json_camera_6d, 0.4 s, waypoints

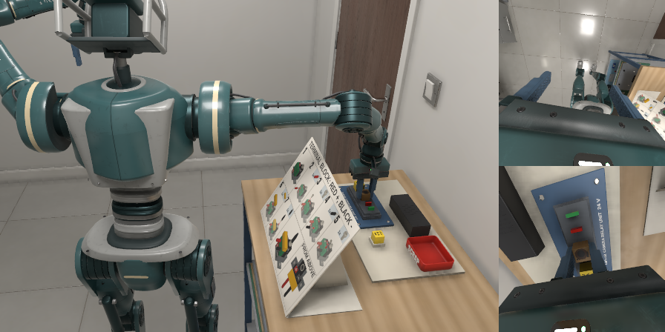R 366 88 1418, 0 84 54, -99 7 -11, 27. L -464 -322 1375, 0 85 53, 100 1 -2, 110. Base. Camera 887, 0 -85 -53
{"right": {"position": [0.366, 0.088, 1.418], "rotation": [0.126, 0.531, -0.838, -0.992, 0.067, -0.106], "gripper": 0.027}, "left": {"position": [-0.464, -0.322, 1.375], "rotation": [0.020, -0.531, 0.847, 1.000, 0.008, -0.018], "gripper": 0.110}, "base": [0.000, 0.000, 0.000]}

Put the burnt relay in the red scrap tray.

{"right": {"position": [0.368, 0.067, 1.404], "rotation": [0.126, 0.532, -0.837, -0.992, 0.068, -0.106], "gripper": 0.000}, "left": {"position": [-0.464, -0.322, 1.375], "rotation": [0.020, -0.531, 0.847, 1.000, 0.008, -0.018], "gripper": 0.110}, "base": [0.000, 0.000, 0.000]}
